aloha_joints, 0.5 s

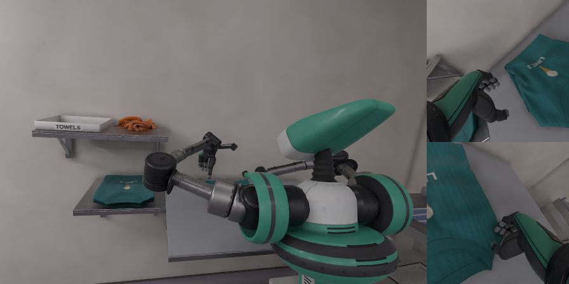R joints 118 17 -109 102 75 -101 137, 507 -51 838, 0 -1 -100, 58 -81 0, 26, tips 16 33 121, 21 73 125, 4 75 124, -13 77 122, -27 78 110. L joints 131 67 -101 113 75 -66 44, 574 241 994, 11 0 -99, -99 10 -11, 61, tips 15 -9 124, 21 -85 125, 4 -85 125, -13 -86 122, -28 -88 110. Torso joints 156. Base. Camera -484 488 1354, 95 -23 -19, -22 -97 9
[2.280, 1.174, -1.765, 1.975, 1.317, -1.152, 0.768, 0.64, 0.015, -0.009, 0.124, 0.021, -0.085, 0.125, 0.004, -0.085, 0.125, -0.013, -0.086, 0.122, -0.028, -0.088, 0.110, 2.054, 0.300, -1.899, 1.786, 1.311, -1.762, 2.394, 0.27, 0.016, 0.033, 0.121, 0.021, 0.073, 0.125, 0.004, 0.075, 0.124, -0.013, 0.077, 0.122, -0.027, 0.078, 0.110, 0.156, 0.000, 0.000, 0.000]

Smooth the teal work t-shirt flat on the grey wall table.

[2.280, 1.172, -1.765, 1.972, 1.318, -1.152, 0.767, 0.63, 0.015, -0.009, 0.124, 0.021, -0.085, 0.125, 0.004, -0.085, 0.125, -0.013, -0.086, 0.122, -0.028, -0.087, 0.110, 2.053, 0.300, -1.900, 1.783, 1.311, -1.759, 2.391, 0.44, 0.015, 0.019, 0.124, 0.021, 0.077, 0.126, 0.004, 0.076, 0.126, -0.013, 0.076, 0.122, -0.027, 0.077, 0.110, 0.156, 0.000, 0.000, 0.000]
